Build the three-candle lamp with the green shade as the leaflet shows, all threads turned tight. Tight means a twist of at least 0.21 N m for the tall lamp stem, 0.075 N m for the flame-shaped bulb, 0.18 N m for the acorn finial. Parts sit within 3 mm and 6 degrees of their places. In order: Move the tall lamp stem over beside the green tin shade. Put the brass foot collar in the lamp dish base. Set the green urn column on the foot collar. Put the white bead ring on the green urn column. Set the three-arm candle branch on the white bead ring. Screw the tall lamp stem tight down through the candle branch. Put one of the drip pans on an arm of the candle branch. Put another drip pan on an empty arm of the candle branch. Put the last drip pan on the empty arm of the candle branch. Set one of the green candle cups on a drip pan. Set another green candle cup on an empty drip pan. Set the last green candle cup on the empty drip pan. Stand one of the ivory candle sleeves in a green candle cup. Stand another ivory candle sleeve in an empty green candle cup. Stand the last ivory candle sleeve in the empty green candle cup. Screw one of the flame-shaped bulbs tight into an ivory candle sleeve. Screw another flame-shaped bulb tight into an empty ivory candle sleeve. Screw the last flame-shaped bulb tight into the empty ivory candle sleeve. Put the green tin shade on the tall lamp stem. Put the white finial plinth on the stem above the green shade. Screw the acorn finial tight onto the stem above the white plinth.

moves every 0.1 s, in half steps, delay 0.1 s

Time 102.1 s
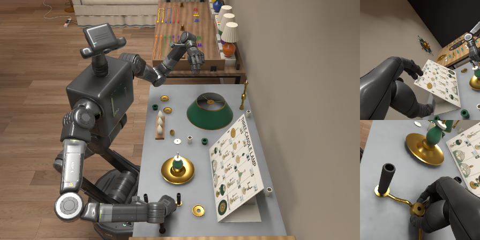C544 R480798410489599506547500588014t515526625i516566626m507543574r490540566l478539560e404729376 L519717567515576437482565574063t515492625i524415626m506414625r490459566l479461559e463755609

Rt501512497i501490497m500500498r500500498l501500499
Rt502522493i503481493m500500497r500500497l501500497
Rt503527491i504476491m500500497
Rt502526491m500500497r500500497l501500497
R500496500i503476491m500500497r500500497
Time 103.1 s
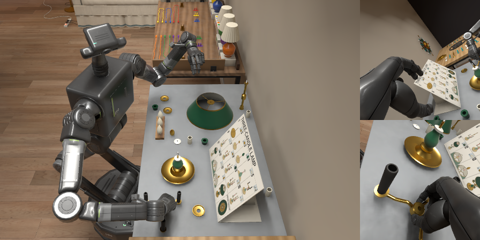C544 R480794410489599506547500588011t515528624i517565625m507544567r490540560l479539554e403728375 L519717567515576437482565574063t515492625i524415626m506414625r490459566l479461559e463755609

R512406532500492500500m500500497r500501498l500501498
R519402553500486500500
R527400578500482500500m500501498r499501499l500501499e557490502
R532402592500478500500e576494508
R535406603501476502500e594498517
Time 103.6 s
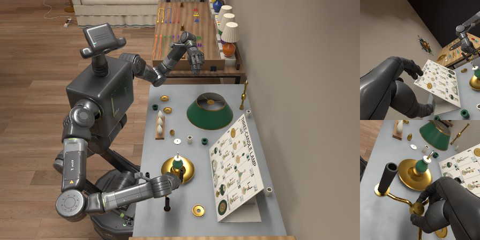C544 R485769424489599505537500593012t516528624i517565625m507544563r490541557l478541552e409723374 L519717567515576437482565574063t515492625i524415626m506414625r490459566l479461559e463755609

R533416604501476502500r500501499e601500526
R534430606500474500500e607500537
R533452604500474500500e604500545
R533472604502476499500e600504554
R532488601502476499500e591506559
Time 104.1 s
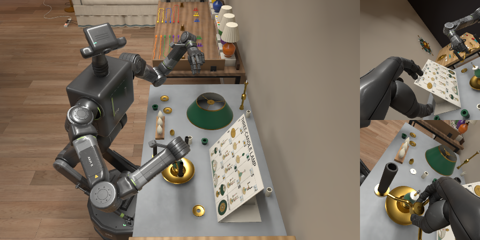C544 R494751451487599502515500599012t516528624i517565625m507545563r490542556l478542551e436723382 L519717567515576437482564574063t515492625i524415626m506414625r490459566l479461559e463755609

R529502586502480499500e575508558
R522516569500484500500e557510549
R512520545500488500500
R506518524t504525491r500501499l500500499
R502510508502498499500
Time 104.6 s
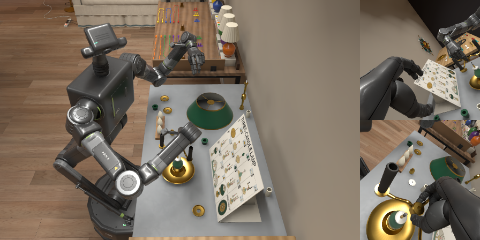C544 R499754470487599500500500600012t516528624i517565625m507545563r490542556l478542551e454725396 L519717567515576437482565574063t515492625i524415626m506414625r490459566l479461559e463755609

hold
hold
hold
hold
hold
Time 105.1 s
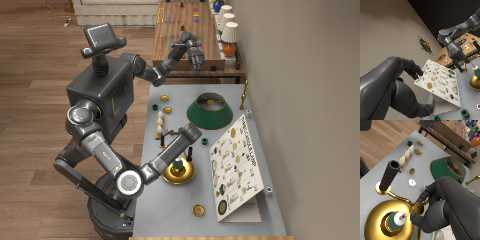C544 R500756471487599500499500600012t517528624i517565625m507545563r490543555l478542550e454726397 L519717567515576437482565574063t515492625i524415626m506414625r490459566l479461559e463755609

hold
R496496497
hold
hold
hold
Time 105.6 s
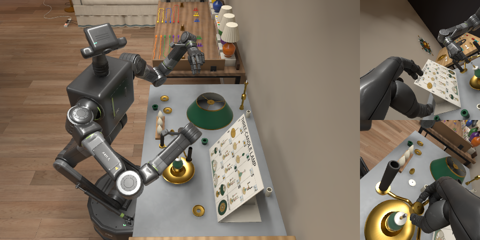C544 R500756471487599500499500600012t517528624i517565625m507545563r490543555l478542550e454726396 L519717567515576437482565574063t515492625i524415626m506414625r490459566l479461559e463755609

R496496497
R495498494501498497500
R491500491502498495500
R491500491502498495500
R492500493501496497500
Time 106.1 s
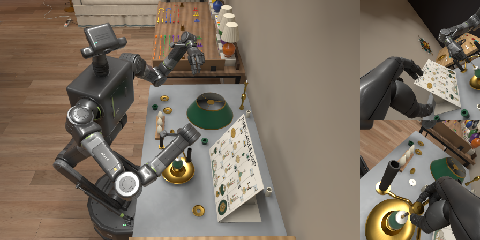C544 R499756470489599501498499600012t517528624i517565625m507545563r490543555l478542550e453727395 L519717567515576437482565574063t515492625i524415626m506414625r490459566l479461559e463755609

R492500493501496497500
R492502493501498497500
R492502493503498496500
R492502493503498496500
R495502494503498496500
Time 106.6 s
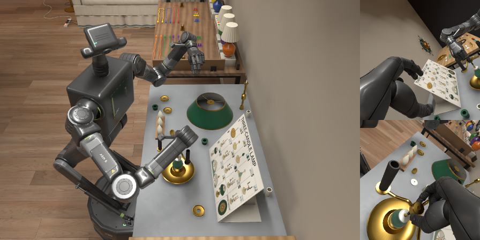C544 R497757468492600502495498600012t517528624i517565625m507545563r490543555l478542550e450728394 L519717567515576437482565574063t515492625i524415626m506414625r490459566l479461559e463755609

R495502496501498497500t502524492
R496504497
R497504499
R499502498
R499500498
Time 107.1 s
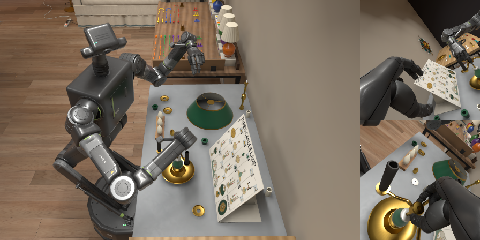C544 R497759468493600502494497600012t517528624i517565625m507545563r490543555l478542550e449729393 L519717567515576437482565574063t515492625i524415626m506414625r490459566l479461559e463755609

R499500498
R497500499
R497500499
R499500498
R499500498
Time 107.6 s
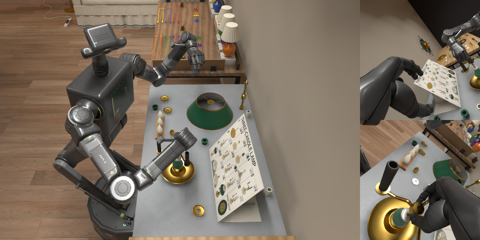C544 R497760468493600502494497600012t517528624i517565625m507545563r490543555l478542550e448729393 L519717567515576437482565574063t515492625i524415626m506414625r490459566l479461559e463755609

R497502499
R497504499
R499506498
R499508498
R499508498
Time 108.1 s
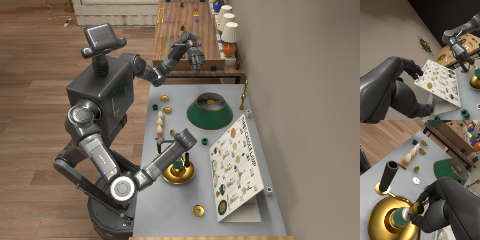C544 R497762468493600502494497600012t517528624i517565625m507545563r490543555l478542550e448730393 L519717567515576437482565574063t515492625i524415626m506414625r490459566l479461559e463755609

R497506499
R497506499
R497508499
R499508498
R499508498
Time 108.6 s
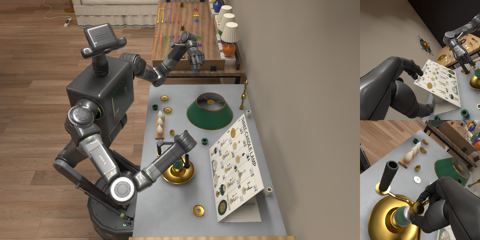C544 R497765468493600502494497600012t517528624i517565625m507545563r490543555l478542550e447731393 L519717567515576437482565574063t515492625i524415626m506414625r490459566l479461559e463755609

R499506498
R499506498
R497506499
R497508499
R497506499
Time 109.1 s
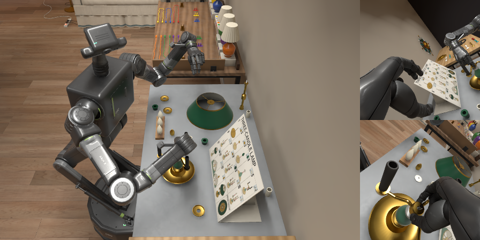C544 R497768468493600502494497600012t517528624i517565625m507545563r490543555l478542550e447732394 L519717567515576437482565574063t515492625i524415626m506414625r490459566l479461559e463755609

R499504498
R499502498
hold
hold
hold
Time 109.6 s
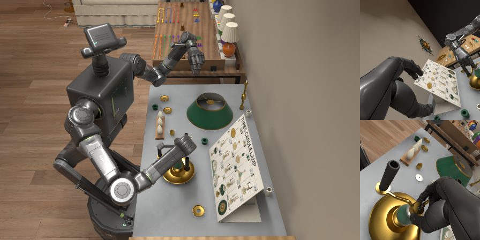C544 R497769468493600502494497600012t517528624i517565625m507545563r490543555l478542550e446733394 L519717567515576437482565574063t515492625i524415626m506414625r490459566l479461559e463755609

R497500499t500512497i501487496
R497500499500502500500t501500500i500499500
R499500498t500499500i500501500
R499500498500498500500t500499500i500502500
Rt500499500i500502500
Rt500498500i500502500
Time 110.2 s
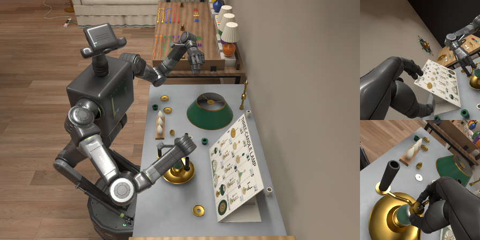C544 R497769468493600502494498600015t517526624i517567626m507545563r490543555l478542550e446733394 L519717567515576437482565574063t515492625i524415626m506414625r490459566l479461559e463755609

Rt499492500i500507500m500499504r500498504l501499503
Rt499493500i499506500m500499507r500499503l500499503
Rt499496500m500498507r500498507l501498506
Rt499499500m500500506r500499504l500499503
Rt499498500i499502500m500500504 L502498499t500496500i500505500m500506500
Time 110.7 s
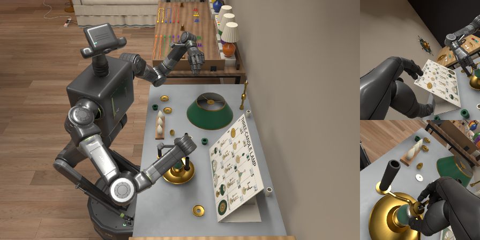C544 R497769468493600502494498600024t516519624i516574626m507543569r490541559l478540554e447733394 L519717567515576437482565574063t515492625i524415626m506414625r490459566l479461559e463755609

R499494498m500501503r500500502l500500502 L504500500503498501500t500490500i500511500m500511500
R499484498 L521504505507492501500t500489500i500512500m500512500
R499470498r500500502 L543510509513484503500t500490500i500505500m500505500
R499454498r500500502l501500502 L569516516517474507500t500497500i500504500m500504500
R499438498r500500502e512468492 L591520523522466509500t500501500i500501500m500501500
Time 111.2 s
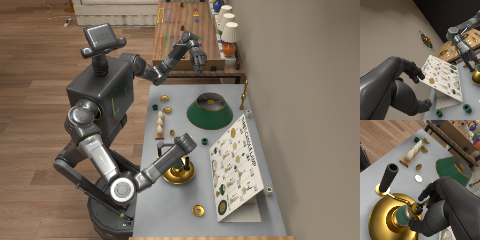C544 R497766468493600502494498600027t515517624i515576626m507544574r490541564l478539558e447732394 L524719568518579442477561576041t515482625i524426626m506426626r490459566l479461559e464753611

R495426494502502499500 L606524526526462511500t500497499i500504499m500504499
R492422484504506498500 L610526526527460513500t500498500i500501500m500501500
R484420468509512500500 L613528527528458515500t500496499i500502499m500502499
R471420448513518500500 L613526527526458516500t500499500i500499500m500499500
R459420424517526498500 L615526526523458518500
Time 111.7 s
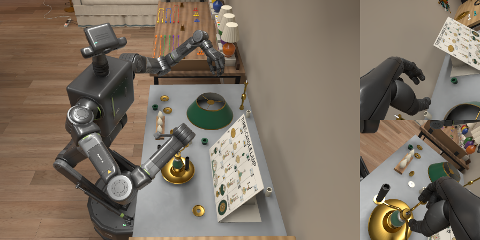C544 R496750466494600504497496600027t515517624i515576626m507544574r490541566l479539559e447724389 L549725576522591465449542575035t515479624i524428625m506429625r490459566l479461559e471740618

R451422410521532496500 L615526526521458519500t500501500e565442487
R447420401524536494500 L617528530520458521500e582454462
R444420400526536493500 L617528530518458522500e592462439
R444424400523536493500 L603524526517462520500
R444428400522536491500 L587518520514468518500
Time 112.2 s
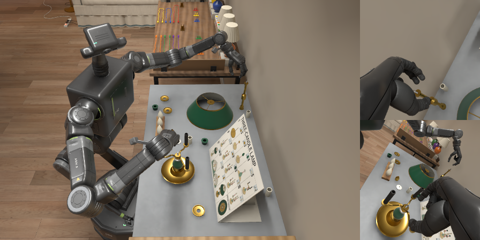C544 R484727442503597525526475593027t515517624i515576626m507544574r490541566l479539559e417717374 L582735586510599492416512553036t515479624i524428625m506428625r490459566l479461559e490725612

R442440401523536488500 L559512514508478512500
R442454404523534488500 L532504506505488506500
R448468417517530489500e354374530 L513500503
R461484432512526489500e396398538
R471494448509522491500e431434536
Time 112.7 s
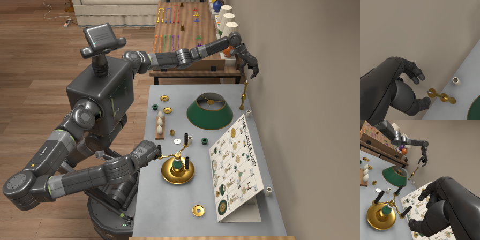C544 R470712418523589539549455575027t515517624i515576626m507544574r490541566l479539559e375694373 L595738589500600500408500539036t515479624i524428625m506428625r490459566l479461559e503718601

R474496450510518493500e443470529
R472500449510518493500e448508525
R469502448509518491500e451530523
R469504448509518491500e451538523
R470508450509518491500e460538523
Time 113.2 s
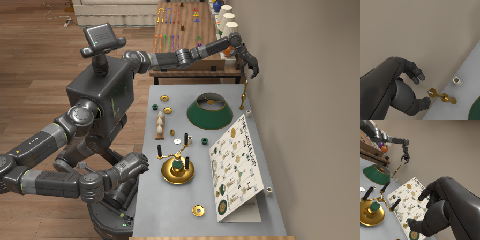C544 R463711404538583541557444560027t515517624i515576626m507544574r490541566l479539559e359688381 L596738590500600500408500539036t515479624i524428625m506428625r490459566l479461559e503718601

R471516452506520490500e457542526
R473526456507518492500e465540525
R482520469504512494500e477528516
R492516484503506496500e490516507
hold
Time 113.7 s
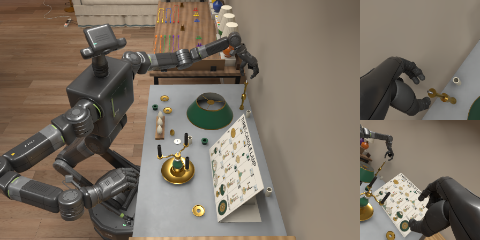C544 R457715393550577540560436547027t515517624i515576626m507544574r490541566l479539559e349698387 L595738590500600500408500539036t515479624i524428625m506428625r490459566l479461559e503719601

R499502498
hold
hold
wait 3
R503500501 L501500502
hold
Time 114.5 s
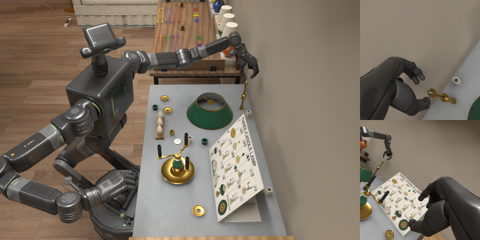C544 R457717392552576539560435546027t515517624i515576626m507544574r490541566l479539559e348698387 L595738589500600500408500539036t515479624i524428625m506428625r490459566l479461559e503718601

R501500502
hold
hold
hold
L501504502t500498500
L502510504t500494500i500502500m500503500r500500499l500500499
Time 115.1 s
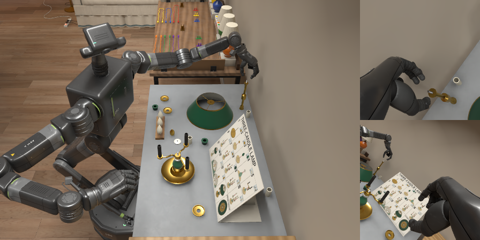C544 R457717392552576539560435546027t515517624i515576626m507544574r490541566l479539559e349698387 L596738590500600500408500539036t515479624i524428625m506428625r490459566l479461559e503718601

L502526504t500499500i500500501m500501500r500501500l500500501
L503542501t500495500i500503500m500503500r500500499l500500499
L502550499t500503500i500501500m500499500r500500501l500500501
L500546500i500500499r500500501
L500532500i500499500
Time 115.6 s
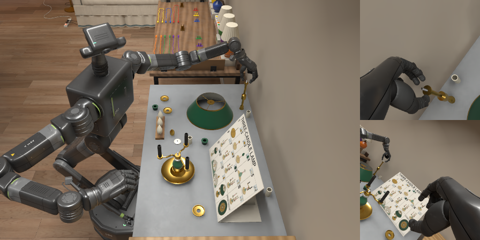C544 R457717392552576539560435546027t515517624i515576626m507544574r490541566l479539559e349698387 L596747590500600500408500539031t515475624i524430625m506430625r490459565l479461559e502721601

L500518500
hold
hold
hold
Lt500495500i500505500m500504500
hold
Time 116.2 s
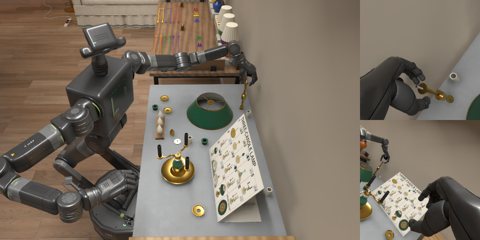C544 R457717392552576539560435546027t515517624i515576626m507544574r490541566l479539559e349698387 L596751590500600500408500539034t515478624i524429625m506429625r490460566l479461560e501724601

Li500505500m500504500
L500498500500498500500t500496500i500505500m500504500
Li500505500m500504500
Lt500497500i500505500m500504500
Lt500501500i500501500m500505500
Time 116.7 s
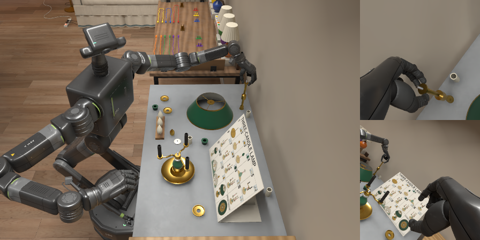C544 R457717392552576539560435546027t515517624i515576626m507544574r490541566l479539559e349698387 L596751590500600500407500538020t515472624i524437626m506436625r490460566l479461560e500724601

hold
Lt500499500i500502500m500499500
Lt501489498i499506499m500502499r500500499l500500499
Lt501483495i499509497m500505497r500500497l501500497
L500500500500502500500t501483495m500507497
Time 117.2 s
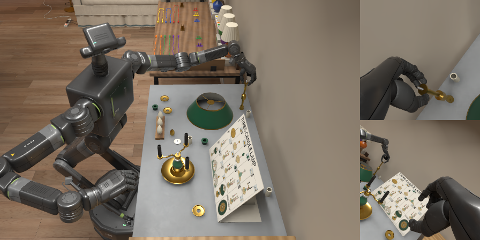C544 R457717392552576539560435546027t515517624i515576626m507544574r490541566l479539559e349698387 L596751590500600500407500538018t515471624i524438626m506438625r490460566l479461559e500724601

Li498510497m500508497r500500497l501499497
Lr500500497l501500497
Lr500500497
Lt502484495r500500497l500500498
hold
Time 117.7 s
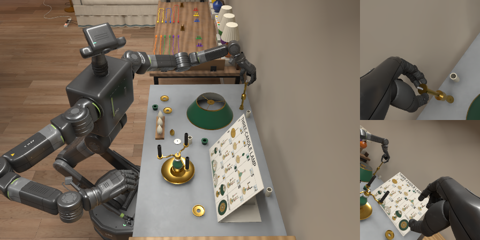C544 R457717392552576539560435546027t515517624i515576626m507544574r490541566l479539559e349698387 L596751590500600500408500539016t515470624i524439626m507438625r490460560l479461555e501724601

Lt502483495m499508497r500499497l500500498
Lt502482495i498511497l500499498
Li498511496
Lt503481494m500508497r499499498l500499499
L501496502l500499499
L501490502t503480493i498511496m500509496r499499499
L502472499t503479493r500498499l500499499
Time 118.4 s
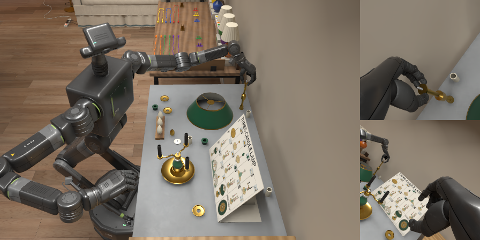C544 R457717392552576539560435546027t515517624i515576626m507544574r490541566l479539559e349698387 L596751590500600500408500539016t515470624i524439626m506439625r490458557l478459552e501724601

L501450497t503478492i498512495m500510495
L495428491
L491408482m499510496
L485398463
L479392441
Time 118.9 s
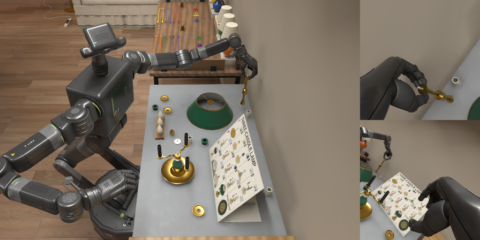C544 R457717392552576539560435546027t515517624i515576626m507544574r490541566l479539559e349698387 L595737589500600500408500539015t515470624i525439625m506439625r490457556l478458551e503718600

L470392421
L463394411
L459402404
L458410405
L458428405
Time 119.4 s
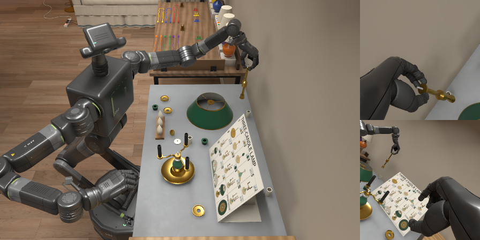C544 R457717392552576539560435546027t515517624i515576626m507544574r490541566l479539559e349698387 L588710568501600500408500538015t515469624i525439625m505439625r490457556l478458551e508711595

L456448406
L454472407
L451486410e510498479
L448494412e504486495
L447496415e504480498
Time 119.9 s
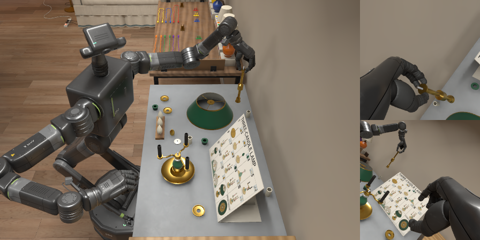C544 R457717392551576539560435546027t515517624i515576626m507544574r490541566l479539559e349699387 L576699543501600500408501538015t515469624i525439625m505439625r490457556l478458551e513708585

L444496417e503478496
L442498418e504470495
L438496419e506464490
L437498422e505462488
L434496424498500501500e506462481
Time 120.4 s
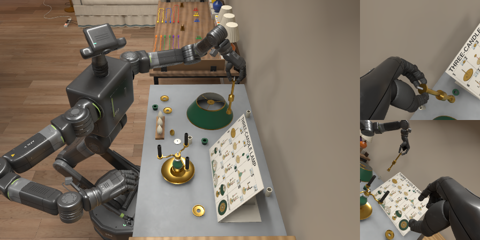C544 R457717392551576539560435546027t515517624i515576626m507544574r490541566l479539559e349699387 L561699521501600501408500538015t515469624i525439625m505439625r490457556l478458551e514701584

L432496429e505456479
L428498429e505454479
L426498430e504448473
L425498433e504450464
L424494436e501444459
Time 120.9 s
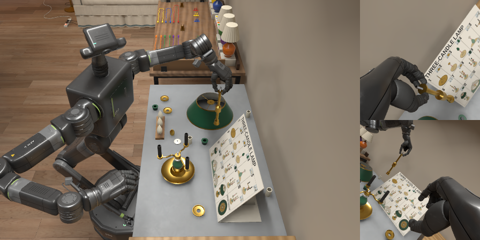C544 R457717392551576539560435546027t515517624i515576626m507544574r490541566l479539559e349699387 L542699501501600500408500538015t515469624i525439625m505439625r490457556l478458551e515689579

L421496437e499442455
L418496437e495438451
L417496439e491438444
L418500441e490446442
L419508443e486446438
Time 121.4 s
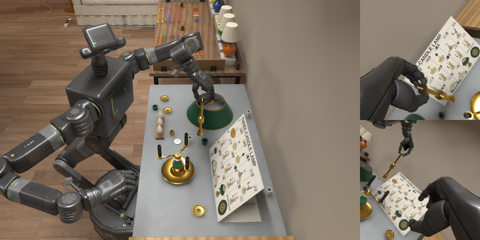C544 R457717392552576539560435546027t515517624i515576626m507544574r490541566l479539559e349699387 L521699483501600500408500538015t515469624i525439625m505439625r490457556l478458551e515674567

L423522447t502479493i497513496e488462437
L439534460e494486445
L453542470
L473532482
L487518493
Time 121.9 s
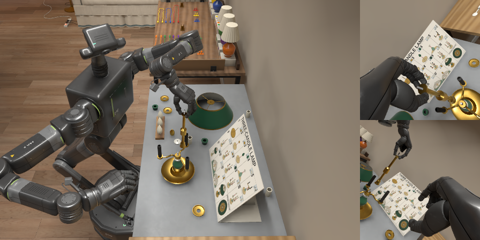C544 R457717392552576539560435546027t515517624i515576626m507544574r490541566l479539559e349699387 L503705470501600500408500538015t515469624i524439626m505439625r490457556l478458551e513667552

L496506500
hold
L501498502501498502500
hold
L501496502500500500500
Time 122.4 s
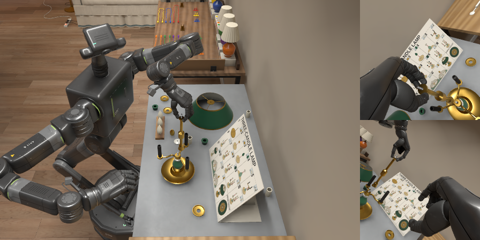C544 R457717392552576539560435546027t515517624i515576626m507544574r490541566l479539559e349699387 L501708469500600500408500538015t515470624i524439626m505439625r490457556l478458551e513668550

hold
hold
L498498501
L494500501
L491500500
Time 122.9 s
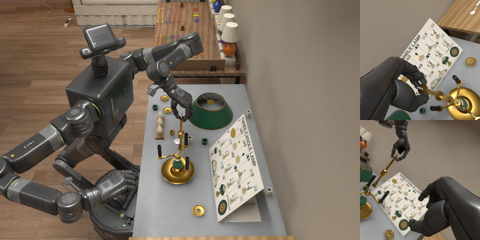C544 R457717392552576539560435546027t515517624i515576626m507544574r490541566l479539559e349699387 L501708469500600500407500538015t515470624i524439626m505439625r490457556l478458551e513668550

L493502499499500498500
L493502499
L494502501
L494502501
L494504501
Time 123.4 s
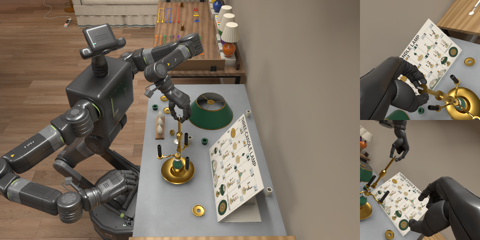C544 R457717392552576539560435546027t515517624i515576626m507544574r490541566l479539559e349699387 L499709468501600500407501538015t515470624i524439626m505439625r490457556l478458551e513668548

L494504501
L494504501497500499500
L496504500
L496506502
L498504501t501479493i497514495
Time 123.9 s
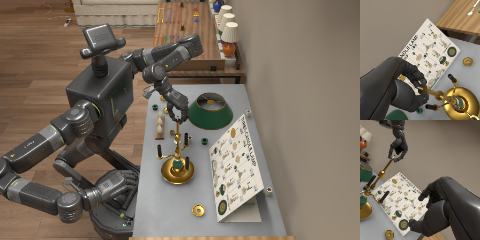C544 R457717392552576539560435546027t515517624i515576626m507544574r490541566l479539559e349699387 L497711468501600499407502538015t515470624i524439626m505439625r490457556l478458551e513669547

L499504503
L501504502
hold
L501502502
hold
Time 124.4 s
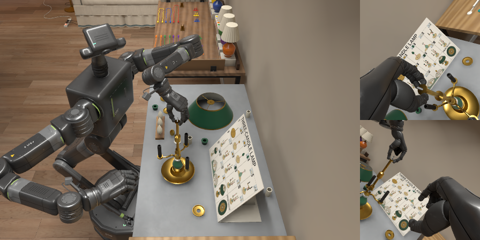C544 R457717392552576539560435546027t515517624i515576626m507544574r490541566l479539559e349699387 L497713468501600499407502538016t514470624i523439626m505439625r490457556l478458551e513669547

L501502502
hold
L501502502
L501502502
L501504502
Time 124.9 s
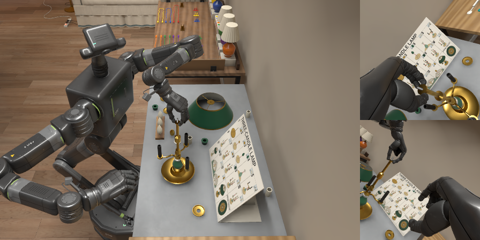C544 R457717392552576539560435546027t515517624i515576626m507544574r490541566l479539559e349699387 L497714468501600499407502538016t514470624i523439626m505439625r490457556l478458551e513670547

L501504502
L501506502
L501506502
L501504502
L501504502
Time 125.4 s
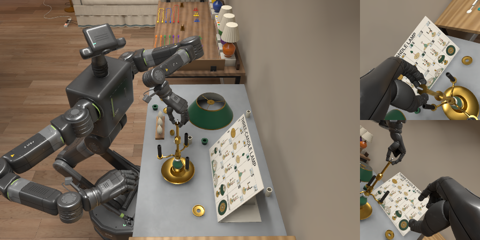C544 R457717392552576539560435546027t515517624i515576626m507544574r490541566l479539559e349699387 L497716468501600499407502538016t514470624i523439626m505439625r490457556l478458551e514671546

hold
L502500504
hold
L502500504
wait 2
L502500504500512500500
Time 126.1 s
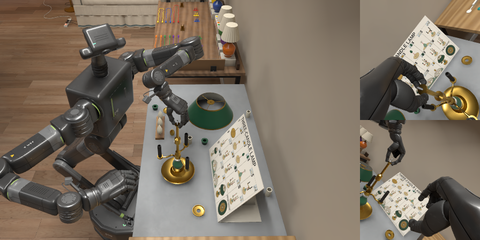C544 R457717392552576539560435546027t515517624i515576626m507544574r490541566l479539559e349699387 L497716467501600499407502538016t514470624i523439626m505439625r490457556l478458551e514671546

L502500504500530500500
L502500504500560500500
L502500504500584500500e513536570
L502500504500598500500
L502500504500598500500
